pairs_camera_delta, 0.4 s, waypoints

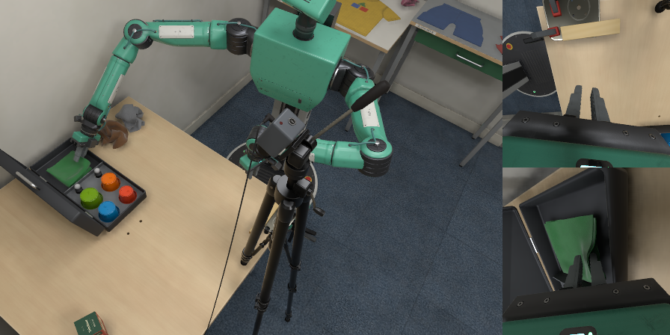R -731 -39 1638, -44 85 29, 37 -12 92, 14. L 3 24 1455, -11 57 81, -76 48 -44, 16. Base. Camera 1418, 11 -58 -81

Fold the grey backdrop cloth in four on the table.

R: position x=+19 y=-32 z=-6 | L: position x=+0 y=+0 z=+0 | base forward=+0 left=+0 turn_left=+0.0
